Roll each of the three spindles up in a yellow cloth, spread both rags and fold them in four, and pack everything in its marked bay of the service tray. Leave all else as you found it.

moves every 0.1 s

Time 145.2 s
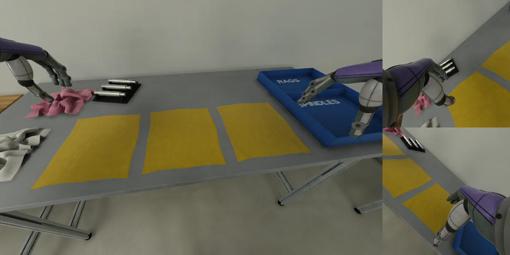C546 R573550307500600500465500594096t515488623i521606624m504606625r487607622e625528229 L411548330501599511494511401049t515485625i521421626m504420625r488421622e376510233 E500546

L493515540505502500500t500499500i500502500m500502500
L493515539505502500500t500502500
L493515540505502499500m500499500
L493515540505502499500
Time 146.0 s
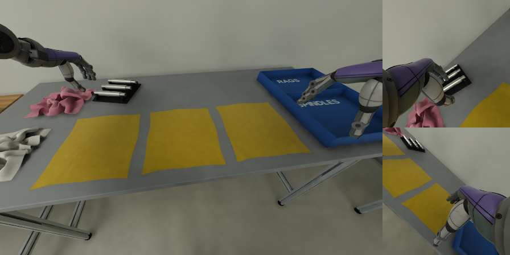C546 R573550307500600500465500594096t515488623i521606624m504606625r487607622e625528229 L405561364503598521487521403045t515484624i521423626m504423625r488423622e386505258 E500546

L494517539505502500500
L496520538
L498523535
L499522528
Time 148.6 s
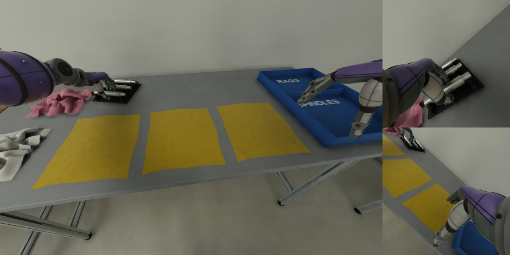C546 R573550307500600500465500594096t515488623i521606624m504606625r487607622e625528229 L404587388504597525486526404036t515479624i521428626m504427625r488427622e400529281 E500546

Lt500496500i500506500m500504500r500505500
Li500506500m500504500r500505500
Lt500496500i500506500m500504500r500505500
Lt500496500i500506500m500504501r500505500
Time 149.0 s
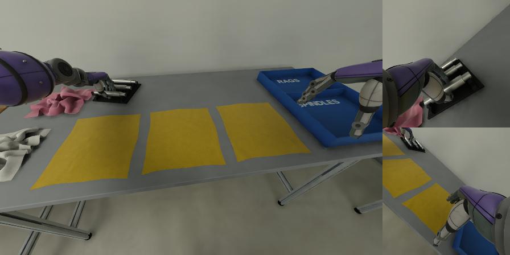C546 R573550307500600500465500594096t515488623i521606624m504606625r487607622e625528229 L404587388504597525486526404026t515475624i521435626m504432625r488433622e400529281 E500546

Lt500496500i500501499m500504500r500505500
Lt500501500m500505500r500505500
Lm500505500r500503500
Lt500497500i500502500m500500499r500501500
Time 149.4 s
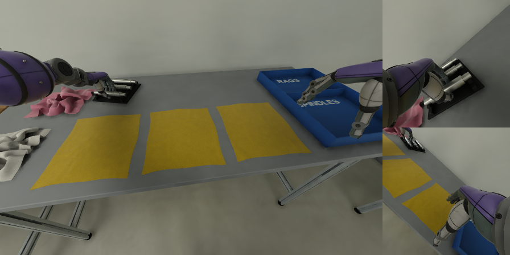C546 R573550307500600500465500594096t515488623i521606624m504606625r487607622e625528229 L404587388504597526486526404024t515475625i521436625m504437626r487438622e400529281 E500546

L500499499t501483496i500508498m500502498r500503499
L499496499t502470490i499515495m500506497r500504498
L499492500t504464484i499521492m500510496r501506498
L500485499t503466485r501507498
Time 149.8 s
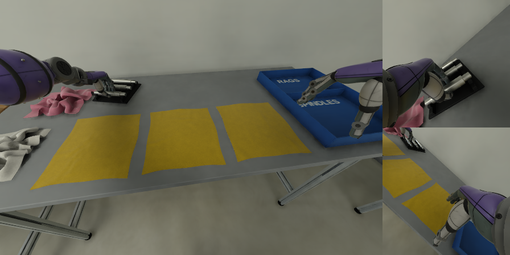C546 R573550307500600500465500594096t515488623i521606624m504606625r487607622e625528229 L404586388504597525486526404017t516470624i521438625m504438624r487439622e400528281 E500546

L500481498500499501500t503467486i499520492m501509497
L501482497t502479491i499511496
L501483496t503486494i499511496m500502500r500501500
L500483492t500513506i501495503m499496504r499499501
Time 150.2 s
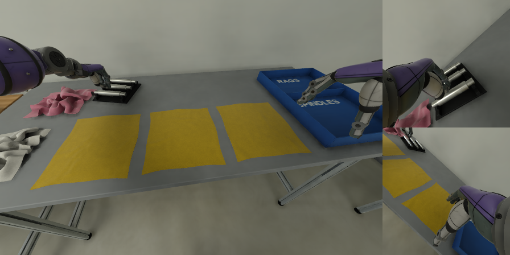C546 R573551307500600500465500594096t515488623i521606624m504606625r487607622e625528228 L404578386503597525487526404000t515453619i520445623m505445622r488445620e398522279 E500546

L500485491t500509506i501499502m499499503r499502501
L499490494t500506504i500501501m500501502
L500497498t500498501i500504500m500504500r500504501
Lt500495500i500505500m500505500r500503500
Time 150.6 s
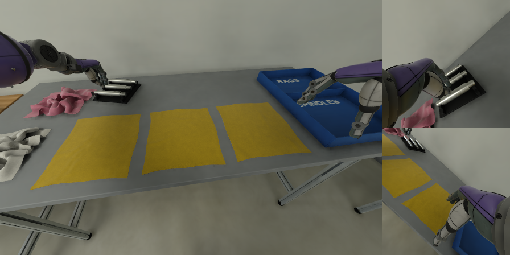C546 R573550307500600500465500594096t515488623i521606624m504606625r487607622e625528229 L404574384503597525487526404000t515460624i521445625m504445625r487447621e396518277 E500546

Li500504500m500504500
Lt501492497i500505498m500502499
L500501500t501497498i500500499m500497500r500497501
L500502501499500500500t500510500i500488500m500489500r500486501
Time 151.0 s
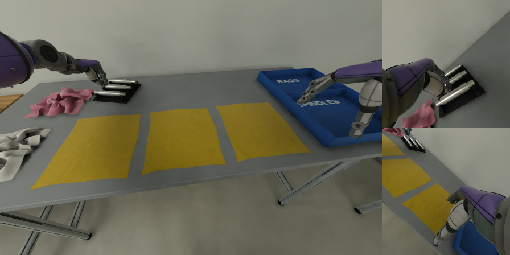C546 R573550307500600500465500594096t515488623i521606624m504606625r487607622e625528229 L404574384503597525487525404000t515457624i521447625m504448625r487448621e396518277 E500546

L500503503497500500500t500523501i501478501m500480501r500482501
L501504504496500501500t500524501i500479500m500483500r500480500
L501504504496500501500m500486500r500487499
L500505504496500500500r500492499
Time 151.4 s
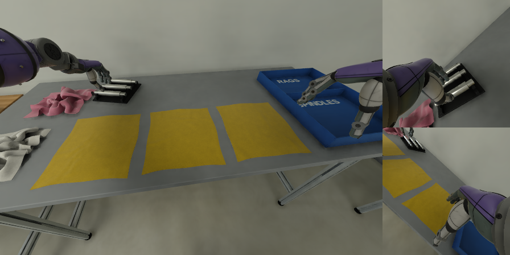C546 R573550307500600500465500594096t515488623i521606624m504606625r487607622e625528229 L404575385503598521487521403035t515478625i522426626m504429625r487428622e399520279 E500546

L500505504496500500500m500496500
L500505504496500501500
L501504503497501501500t500501500
L501503502
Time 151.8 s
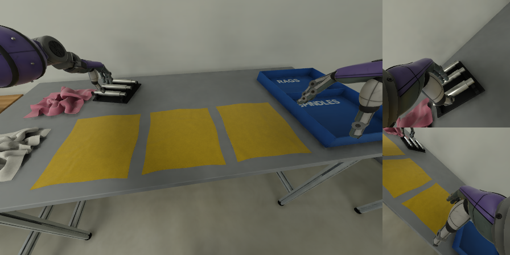C546 R573550307500600500465500594096t515488623i521606624m504606625r487607622e625528229 L404577387502599515486515402043t515482624i521424625m504424625r487423621e403522283 E500546

L500503501499500500500
hold
hold
L500503501
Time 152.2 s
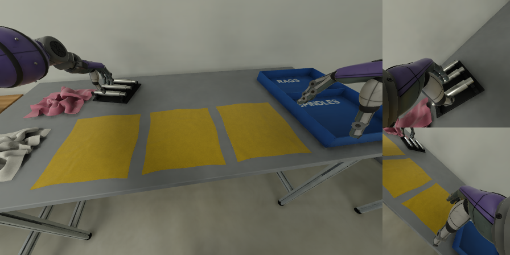C546 R573550307500600500465500594096t515488623i521606624m504606625r487607622e625528229 L404578387502599514486514402044t515483624i521424625m504424625r487423621e404523284 E500546

L500507501
L500513502
L500516503
L501517503
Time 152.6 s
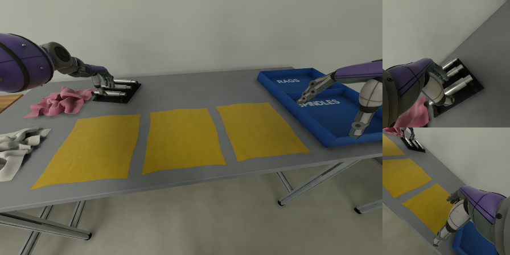C546 R573550307500600500465500594096t515488623i521606624m504606625r487607622e625528229 L404583388502599514486514402044t515483624i521424625m504424625r487423621e405526285 E500546

L501517502
L501514502
L500510502
L500506501
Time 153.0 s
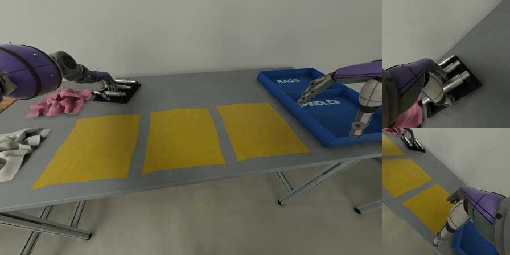C546 R573550307500600500465500594096t515488623i521606624m504606625r487607622e625528229 L405589388502599514486514402044t515483624i521424625m504424625r487423621e407530286 E500546

hold
L500500500499500500500
hold
hold
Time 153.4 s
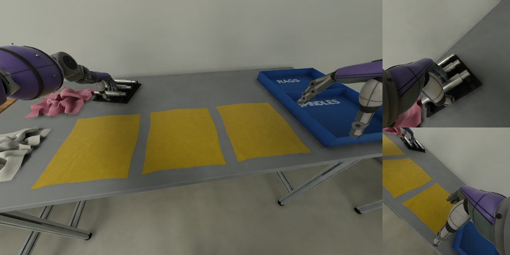C546 R573550307500600500465500594096t515488623i521606624m504606625r487607622e625528229 L405589389502599513486514402044t515483624i521424625m504424625r487423621e407531287 E500546

Lt500497500i500502500m500502500r500503500
L500500500501500501500t500495500i500505500m500505500r500505500
Lt500495500
Lt500495500i500504500m500505500r500505500
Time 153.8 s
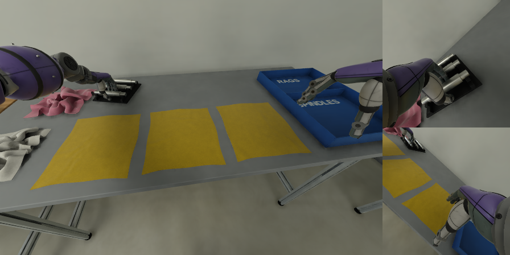C546 R573550307500600500465500594096t515488623i521606624m504606625r487607622e625528229 L405589388501599514486514402037t515480624i521427625m504427625r487426622e407530286 E500546

Lt500496500i500504500m500505500r500505500
Lt500496500i500504500m500505500r500505500
Lt500496500i500504500m500505500r500505500
Lt500496500i500504500m500505500r500505500
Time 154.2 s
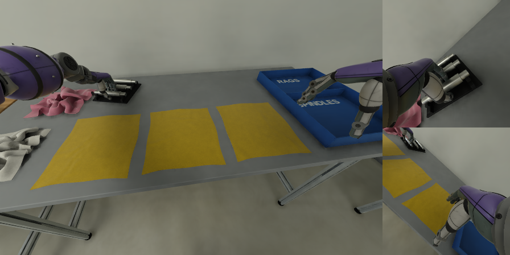C546 R573550307500600500465500594096t515488623i521606624m504606625r487607622e625528229 L405589389501599514486514402026t515474624i521432625m504434625r487433621e407530286 E500546

Lt500496500i500504500m500505500r500505500
Lt500495500i500504500m501500500r500505500
Lt500495500i500504500m500499500r500499500
L500500499t500501500i500502500
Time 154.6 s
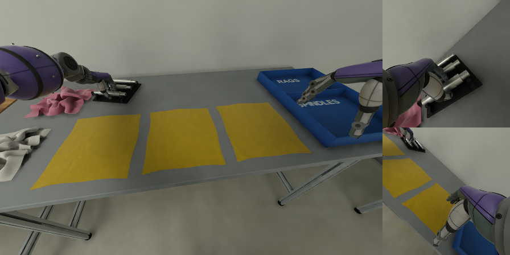C546 R573550307500600500465500594096t515488623i521606624m504606625r487607622e625528229 L405589389501599514486514402019t515471625i521436625m504436626r487437622e407530286 E500546

Lt501484495i499508497m500506498r501504499
Lt504468486i499518493m500512496r501505498
Lt506458477i499524489m501515494r501507498
Lr501507498
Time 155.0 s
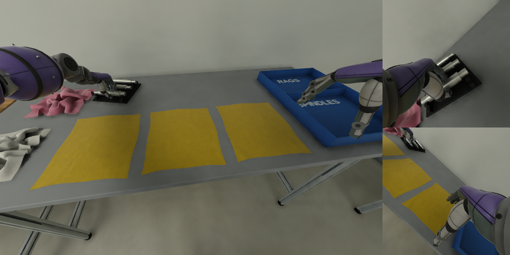C546 R573550307500600500465500594096t515488623i521606624m504606625r487607622e625528228 L405590388501599514486514402001t517459621i523442623m504442624r488438621e407530286 E500546

Lt503470484i497521491m501510496r501508497
Lt503483491r500503499
Lt504483491i495518492m500504499r500502500
L501496500i498521490m500505498r500500501
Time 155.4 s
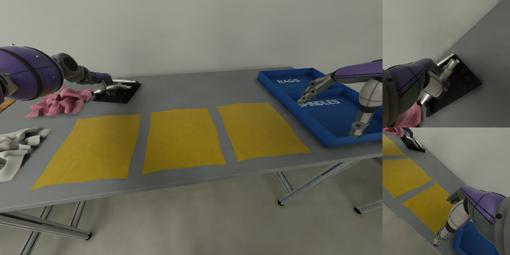C546 R573550307500600500465500594096t515488623i521606624m504606625r487607622e625528228 L405590388501599514486514402000t515447617i521445623m505449621r488444619e407530286 E500546

Lt505488494i499518492m500503499
Lt505488495r500501500
Lt506484492i499519491m500503499r500502499
Lt506480489i498521490m500505498r500503499
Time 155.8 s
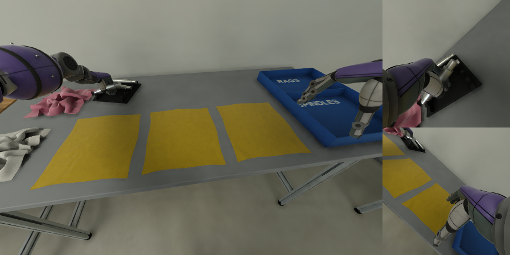C546 R573550307500600500465500594096t515488623i521606624m504606625r487607622e625528229 L405589388501599514486514402000t515448617i521445623m504450622r488444620e406530286 E500546

L500498500500500500500t504488493i499513494m500503498r500502500
Lt501498499i500503499m500500499r500499500
Lt500501500i500499500m500499500
Lt500502500i500499500m500498500r500498500
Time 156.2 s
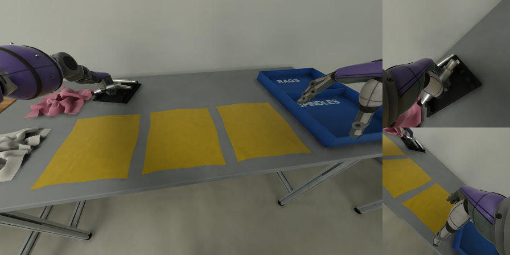C546 R573550307500600500465500594096t515488623i521606624m504606625r487607622e625528229 L405589388502599514486514402000t515448617i522444624m504450621r488443620e407530286 E500546

Lt500503500i500499499m500497500r500497500
Lt500504501i500499499m500496500r500497500
Lt499505502i499498500m500496501r500496500
Lt499504502i499499500
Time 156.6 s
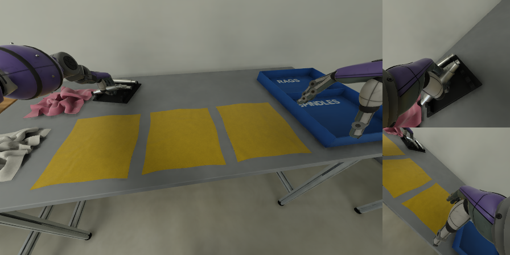C546 R573550307500600500465500594096t515488623i521606624m504606625r487607622e625528229 L405589388501599514486514402000t516452618i522441624m504447621r488439621e407530286 E500546

Lt499501500
L500499500
Lt500498498m501500499
Lt500497498
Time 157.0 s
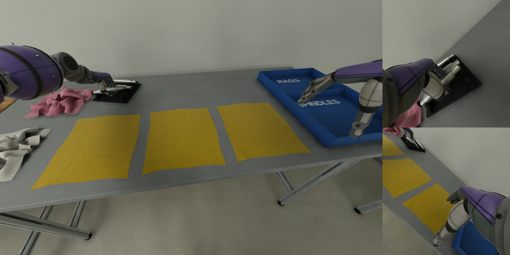C546 R573550307500600500465500594096t515488623i521606624m504606625r487607622e625528229 L405589388501599514486514402000t515456619i521440624m504445622r488437621e407530286 E500546

Lt500496497i500501499r501501499
hold
Lt500495498
Lt500495498i501501500r500501500
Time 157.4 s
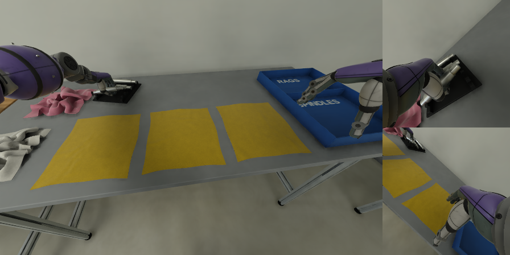C546 R573550307500600500465500594096t515488623i521606624m504606625r487607622e625528229 L405589388501599514486514402000t515456618i521440623m504444622r489437620e407530286 E500546

Lt499507502i501493501m500491501r500495501
Lt499518505i500486502m500484503r499490501
Lt500523506i500484502m500482503r499489501
Lt500521503i499492501m500487501
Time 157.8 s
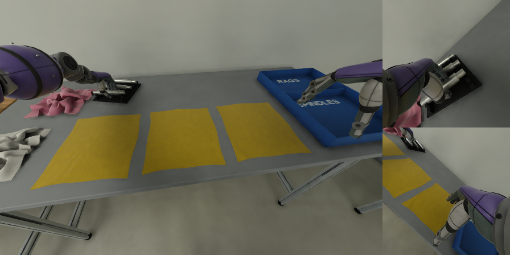C546 R573550307500600500465500594096t515488623i521606624m504606625r487607622e625528229 L405589388501599514486514402028t514472623i522427625m504429625r488428621e407530286 E500546

Lt501513501i499500500m500497500r499499500
Lt500502500i499504500m500503500r500502500
Lt500496500r500502500
hold
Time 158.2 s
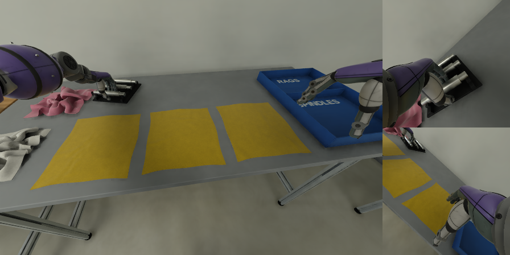C546 R573550307500600500465500594096t515488623i521606624m504606625r487607622e625528229 L405589388501599514486514402038t515481624i521428625m504427625r488428621e407530286 E500546

hold
hold
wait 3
L500502500
hold
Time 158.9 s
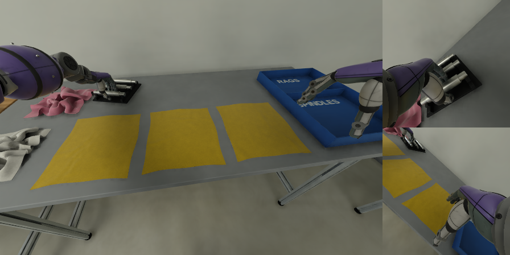C546 R573550307500600500465500594096t515488623i521606624m504606625r487607622e625528229 L405589388501599514486514402035t515478624i521429625m504428625r488428621e407530286 E500546

hold
hold
L497498500500499500500
L495496501
L494496501500498499500
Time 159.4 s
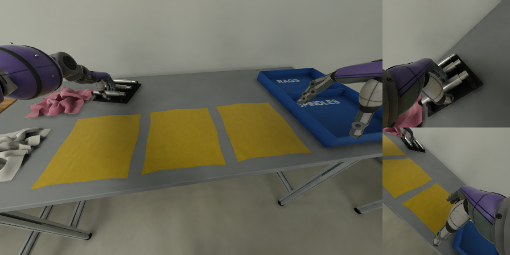C546 R573550307500600500465500594096t515488623i521606624m504606625r487607622e625528229 L404588389501599514487514402035t515478624i521429625m504428625r488428621e407530286 E500546

L495496501
hold
hold
hold
Lt500496500i500505500m500504500r500505500
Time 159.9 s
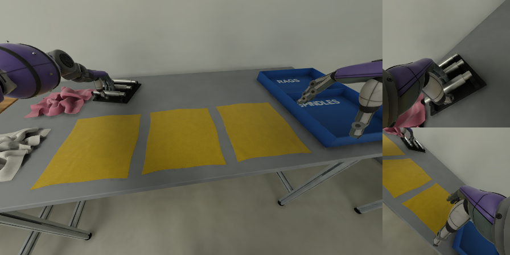C546 R573550307500600500465500594096t515488623i521606624m504606625r487607622e625528229 L402587389502599514488514402035t515478624i521429625m504428625r488428621e407530287 E500546

hold
Lt500496500i500505500m500504500r500505500
Lt500496500i500505500m500504500r500505500
Lt500496500i500505500m500504500r500505500
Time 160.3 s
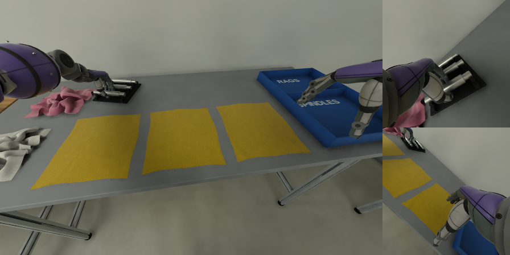C546 R573550307500600500465500594096t515488623i521606624m504606625r487607622e625528229 L402587389502599514488514402025t515474624i521434626m505433625r488434622e407530287 E500546

Lt500496500i500501500m499504500r499500500
Lt500501500m499505500r500499500
Lt501494499i500505499m500501500r500501500
Lt502484495i500512496m501503498r500503499
Lt503473491i500517495m501506497r500504499
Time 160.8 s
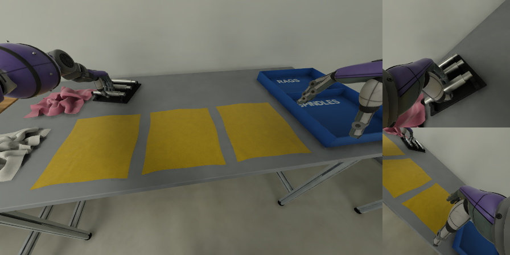C546 R573550307500600500465500594096t515488623i521606624m504606625r487607622e625528229 L402587389502599514488514402021t515472624i521436626m504435626r487435622e407530287 E500546

Lt503473490i499517494m500508497r500504499
Lt503473490i499517494m500508497
Li499518494
Lr501504499
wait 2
L500499500
L500497500
L500494500
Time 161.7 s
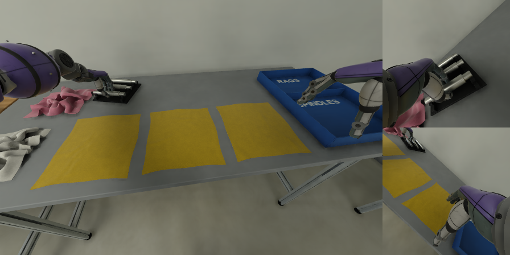C546 R573550307500600500465500594096t515488623i521606624m504606625r487607622e625528229 L402587389502599514488514402019t515471624i521437626m504436625r488436622e407530287 E500546

L500491500
L500489500
L500490500
L500489500
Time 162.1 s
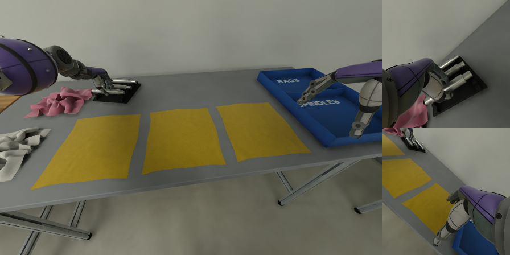C546 R573550307500600500465500594096t515488623i521606624m504606625r487607622e625528229 L402584389502599514488514402019t516471624i521437626m504436625r488436622e407528286 E500546

L500490500
L500491500
L500494499
Lt501473489
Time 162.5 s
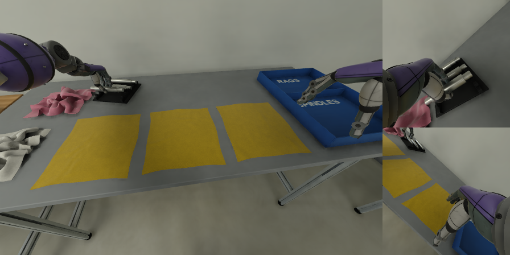C546 R573550307500600500465500594096t515488623i521606624m504606625r487607622e625528229 L402581389502599514488514402019t516471624i521437626m504436625r488436622e406526286 E500546

L500498500
hold
hold
L502495495500499501500
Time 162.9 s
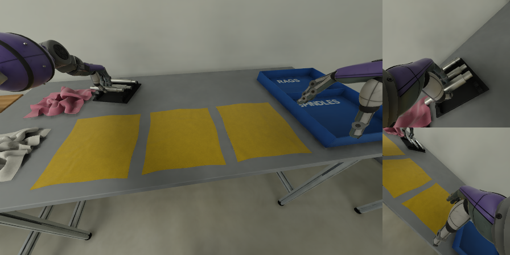C546 R573550307500600500465500594096t515488623i521606624m504606625r487607622e625528228 L402581389502599514488514402019t516471624i521437626m504436625r488436622e407526286 E500546

L503492489
L504489481500498500500
L506489476499498500500
L507490474499497500500
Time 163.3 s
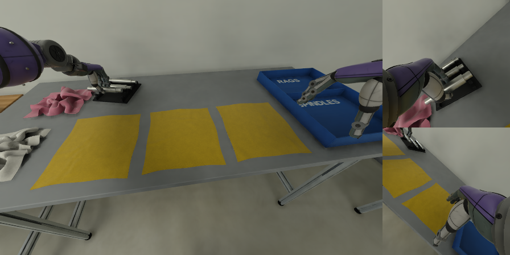C546 R573550307500600500465500594096t515488623i521606624m504606625r487607622e625528229 L404578382501599514491514401019t516471624i521437626m504436625r488436622e399518279 E500546

L507493473499497500500
L507496472498497499500
L507499472498497499500e493477483
L507500472498497500500
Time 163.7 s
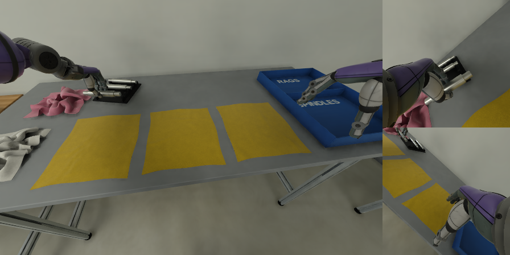C546 R573550307500600500465500594096t515488623i521606624m504606625r487607622e625528229 L407577370501599512495512401019t516471624i521437626m504436625r488436622e395507271 E500546

L508500472497497500500
L508501472497497500500
L507501472498497500500
L507501472498497500500
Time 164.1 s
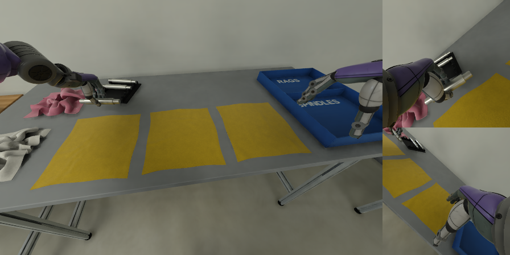C546 R573551307500600500465500594096t515488623i521606624m504606625r487607622e625528229 L410578358500600509500509400019t516471624i521437626m504436625r488436622e393499265 E500546

L508501472498497500500
L508501472497497500500
L507501472497497499500
L507501472498497500500
